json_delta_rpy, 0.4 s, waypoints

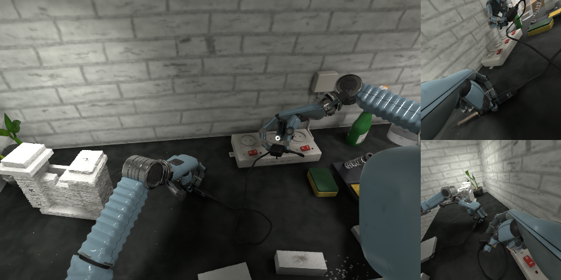R 594 -10 153, -68 25 -69, 50 85 -18, 34, tips 16 66 127, 25 118 128, 7 115 128, -10 65 58, -22 62 51. L 587 249 30, -7 -2 -100, -81 58 5, 12, tips 16 -72 126, 25 -100 127, 7 -102 127, -10 -65 58, -22 -63 51. Camera 79 249 642, 76 -8 -65, -11 -99 0

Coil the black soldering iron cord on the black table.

{"right": {"position": {"x": 8.5, "y": 24.0, "z": 9.8}, "rotation": {"roll": -4.8, "pitch": 5.5, "yaw": -29.8}, "grip": 0.17, "thumb": {"thumb_x": 1.2, "thumb_y": 12.0, "thumb_z": -2.1}, "index": {"index_x": -1.1, "index_y": -11.4, "index_z": -2.0}, "middle": {"middle_x": -0.5, "middle_y": -9.5, "middle_z": -2.5}, "ring": {"ring_x": 0.0, "ring_y": -0.3, "ring_z": 0.2}, "little": {"little_x": 0.9, "little_y": -0.3, "little_z": -0.1}}, "left": {"position": {"x": 0.7, "y": -1.1, "z": 0.1}, "rotation": {"roll": -0.2, "pitch": -0.3, "yaw": 2.4}, "grip": 0.00, "thumb": {"thumb_x": 2.5, "thumb_y": -16.1, "thumb_z": -6.3}, "index": {"index_x": -1.6, "index_y": 10.7, "index_z": -3.2}, "middle": {"middle_x": -1.5, "middle_y": 10.1, "middle_z": -3.6}, "ring": {"ring_x": 0.0, "ring_y": -0.1, "ring_z": 0.2}, "little": {"little_x": 0.6, "little_y": 0.1, "little_z": -0.2}}}
